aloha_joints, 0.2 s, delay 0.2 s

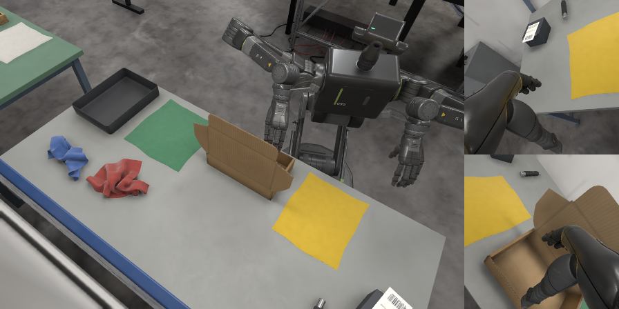R joints 12 118 25 127 101 -66 49, 406 -300 1030, 0 0 -100, 100 0 0, 96, tips 15 -12 123, 21 106 124, 4 106 125, -13 107 122, -28 104 102. L joints 117 39 -76 121 77 -98 79, 455 108 1006, 0 0 -100, -100 0 0, 96, tips 15 12 123, 21 -106 124, 4 -106 125, -13 -107 122, -28 -104 102. Torso joints 173. Base. Camera 1144 -368 1883, -59 -8 -80, -17 98 3
[2.040, 0.688, -1.335, 2.114, 1.342, -1.715, 1.377, 1.00, 0.015, 0.012, 0.123, 0.021, -0.106, 0.124, 0.004, -0.106, 0.125, -0.013, -0.107, 0.122, -0.028, -0.104, 0.102, 0.211, 2.052, 0.431, 2.223, 1.756, -1.155, 0.858, 1.00, 0.015, -0.012, 0.123, 0.021, 0.106, 0.124, 0.004, 0.106, 0.125, -0.013, 0.107, 0.122, -0.028, 0.104, 0.102, 0.173, 0.000, 0.000, 0.000]

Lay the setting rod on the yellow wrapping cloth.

[2.039, 0.690, -1.334, 2.114, 1.342, -1.714, 1.375, 1.00, 0.015, 0.012, 0.123, 0.021, -0.106, 0.124, 0.004, -0.106, 0.125, -0.013, -0.107, 0.122, -0.028, -0.104, 0.102, 0.208, 2.056, 0.433, 2.223, 1.757, -1.154, 0.860, 1.00, 0.015, -0.012, 0.123, 0.021, 0.106, 0.124, 0.004, 0.106, 0.125, -0.013, 0.107, 0.122, -0.028, 0.104, 0.102, 0.173, 0.027, 0.033, -0.116]
